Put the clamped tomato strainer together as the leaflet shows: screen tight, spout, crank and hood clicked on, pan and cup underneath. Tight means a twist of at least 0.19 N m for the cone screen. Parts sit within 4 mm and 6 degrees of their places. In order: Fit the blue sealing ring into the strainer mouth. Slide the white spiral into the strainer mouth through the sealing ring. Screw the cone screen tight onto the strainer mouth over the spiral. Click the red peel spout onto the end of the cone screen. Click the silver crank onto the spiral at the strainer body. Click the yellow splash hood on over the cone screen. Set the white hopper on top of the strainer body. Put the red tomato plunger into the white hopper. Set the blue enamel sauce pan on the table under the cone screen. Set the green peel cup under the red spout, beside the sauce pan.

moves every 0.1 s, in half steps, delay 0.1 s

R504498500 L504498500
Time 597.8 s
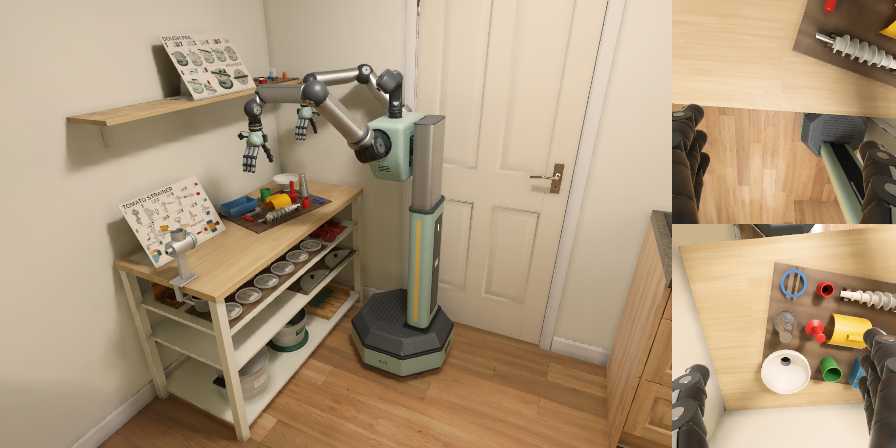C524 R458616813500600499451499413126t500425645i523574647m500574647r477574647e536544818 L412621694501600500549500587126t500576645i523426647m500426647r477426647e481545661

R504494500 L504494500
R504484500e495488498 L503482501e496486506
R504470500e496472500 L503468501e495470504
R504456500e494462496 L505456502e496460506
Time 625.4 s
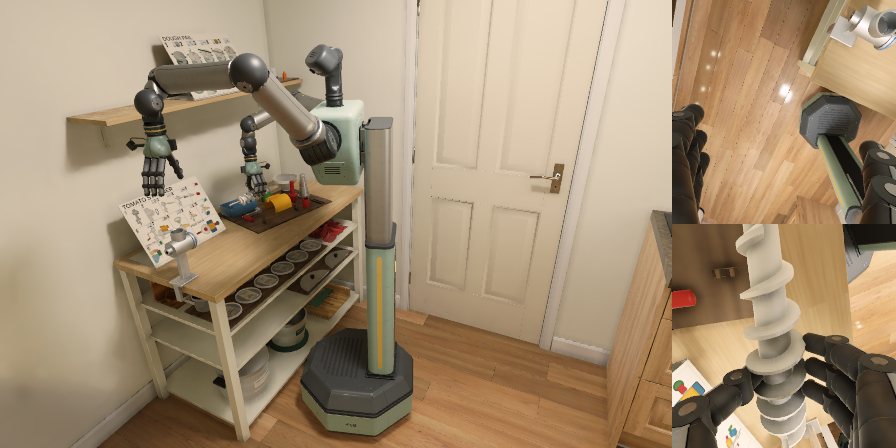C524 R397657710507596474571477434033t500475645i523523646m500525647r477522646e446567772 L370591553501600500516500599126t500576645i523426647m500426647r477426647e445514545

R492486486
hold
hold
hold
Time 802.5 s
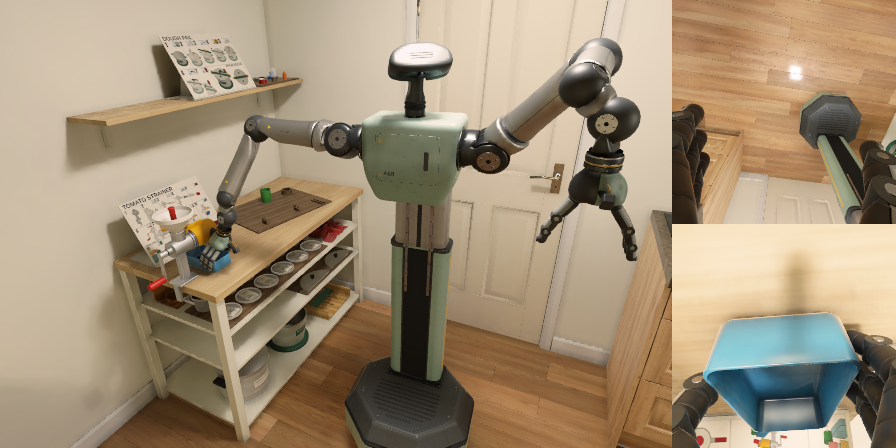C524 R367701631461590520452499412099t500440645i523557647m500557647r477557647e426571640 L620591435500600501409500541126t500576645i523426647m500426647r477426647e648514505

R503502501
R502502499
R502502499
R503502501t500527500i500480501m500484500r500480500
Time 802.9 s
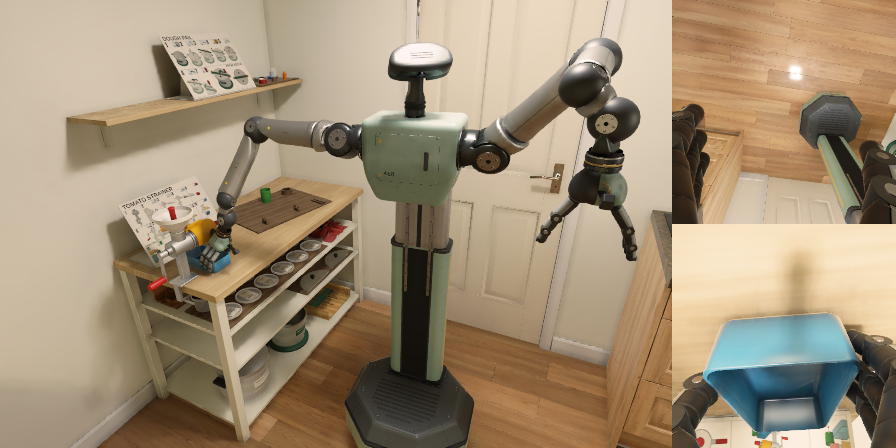C524 R367702631461590520451499413099t500440645i523557647m500557647r477557647e426572640 L620591435500600501409500541126t500576645i523426647m500426647r477426647e648514506

R503496501
hold
hold
hold
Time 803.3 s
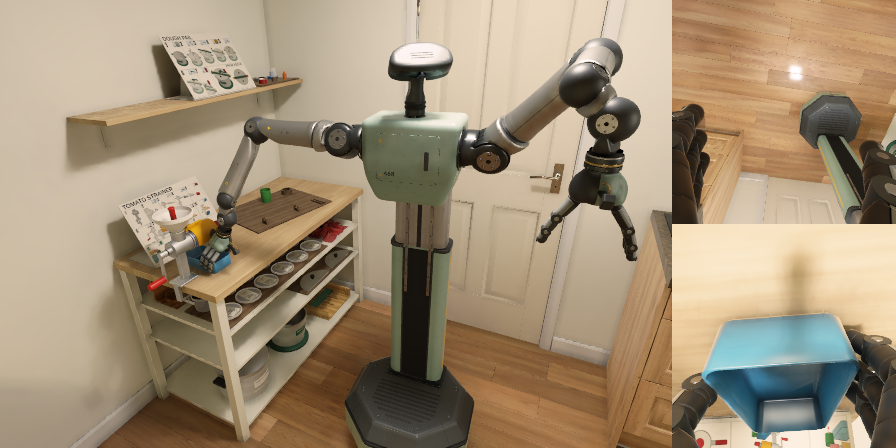C524 R367702631461590520451499413099t500439645i523556647m500556646r477556647e426572640 L620591435500600501409500541126t500576645i523426647m500426647r477426647e648514506

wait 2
Rt500526501i500482501m500486501r500482501
R503498501t500512502i500491501m500494501r500492501
R503498501498500501500t500499500i500500501m500501500r500501500
Ri500501500
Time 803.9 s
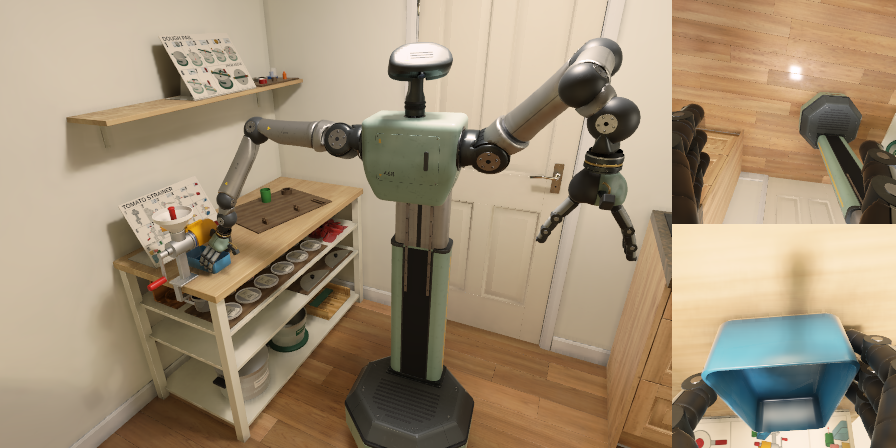C524 R367702631461590520451499413101t500439645i523557647m500557647r477557647e426572640 L620591435500600501409500541126t500576645i523426647m500426647r477426647e648514505

hold
Rt500500501i500501500m500501500r500501500
Rt500499500i500501500r500501500
Rt500496500i500505500m500506500r500506500
Rt500492500i500508500m500509500r500509500
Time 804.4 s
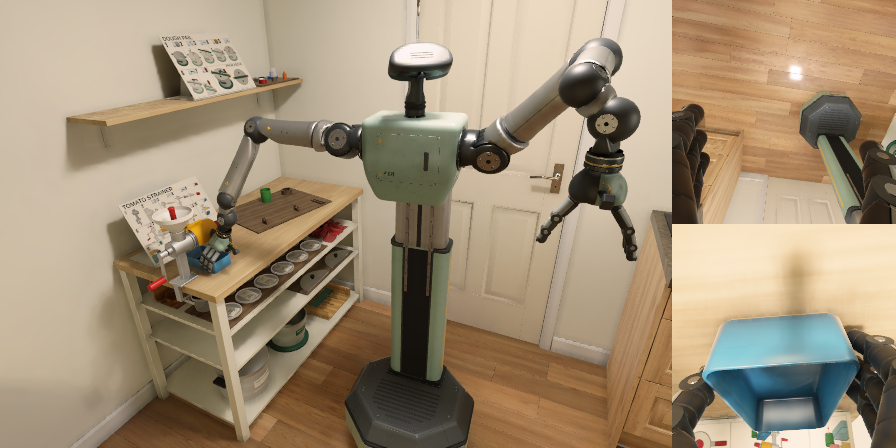C524 R367702631461590520451498413107t500436645i523560647m500560646r477560647e426572640 L620591435500600501409500541126t500576645i523426647m500426647r477426647e648514505

Rt500492500i500509500m500509500r500509500
Rt500496500
hold
hold
hold
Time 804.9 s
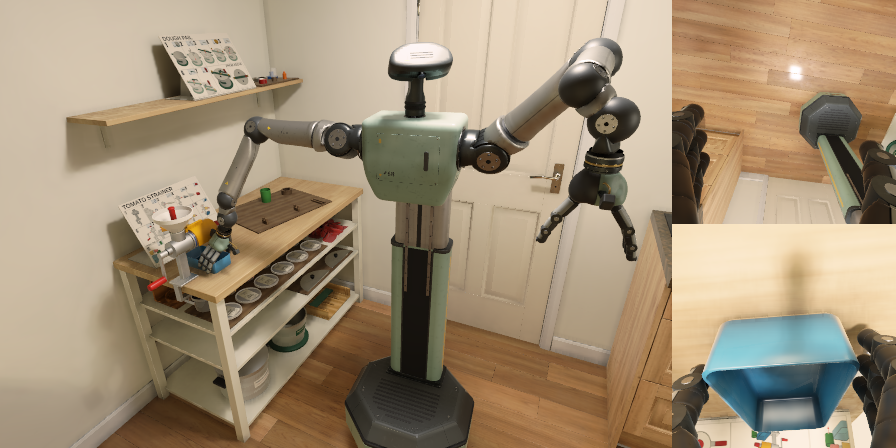C524 R367702631461590520451498413122t500429645i523569647m500569646r477569647e426572640 L620591435500600501409500541126t500576645i523426647m500426647r477426647e648514505

hold
R509494496
R522486491
R538474481
R556462472
